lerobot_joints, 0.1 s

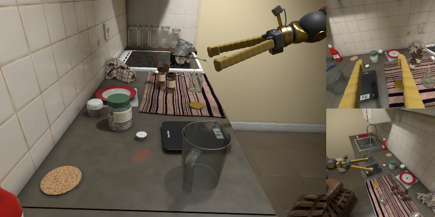R joints -14 -1 141 132 37 30, 656 302 253, 69 63 -35, 68 -73 2, 140. Camera 256 948 442, 62 -62 -47, -70 -72 3
{"j1.pos": -13.7, "j2.pos": -1.2, "j3.pos": 140.7, "j4.pos": 131.7, "j5.pos": 37.0, "j6.pos": 29.7, "grip.pos": 100}

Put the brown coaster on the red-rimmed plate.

{"j1.pos": -13.7, "j2.pos": -1.2, "j3.pos": 140.8, "j4.pos": 131.7, "j5.pos": 37.0, "j6.pos": 29.6, "grip.pos": 81}
